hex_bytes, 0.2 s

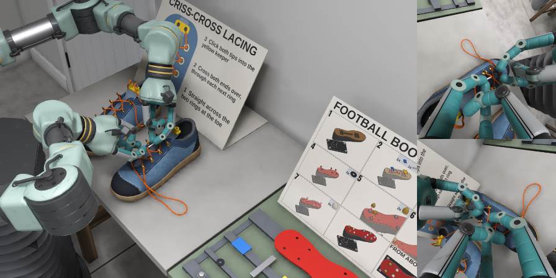R -164 860 869, 66 64 39, -44 75 -49, 18, tips 0 24 115, 12 7 147, -12 7 146. L -134 867 894, -12 82 -55, -63 -49 -60, 12, tips 0 -28 100, 6 -4 145, -5 -5 145. Base. Camera 1000, 0 70 72, 100 0 0

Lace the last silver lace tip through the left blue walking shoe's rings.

7DA7E387F7ED93A829E03800800800800800800800800800800800800800800800D6B800800800800800800800800800800800800
